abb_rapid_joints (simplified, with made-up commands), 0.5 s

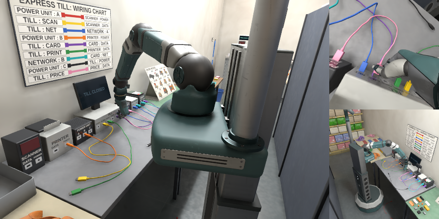R joints 49 69 70 36 161, 487 -494 854, 58 -36 -74, -65 34 -68, 0, tips 47 47 118, 19 50 121, 5 37 70. Torso joints 752. Base. Camera 59 585 1343, 13 -93 -36, -99 -15 5
MoveAbsJ [48.9,68.5,70.0,35.5,160.6], v10, fine, tool0;
g_MoveTo 0.0;
Set_thumb [47.1,47.2,118.0];
Set_index [19.4,49.6,121.2];
Set_middle [5.3,36.9,70.1];
Set_torso [751.7];
Set_base [0.0,0.0,0.0];

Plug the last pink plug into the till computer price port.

MoveAbsJ [48.9,69.3,69.3,35.5,160.6], v10, fine, tool0;
Set_thumb [42.6,47.3,118.8];
Set_index [19.8,49.3,120.6];
Set_middle [5.2,36.8,70.2];
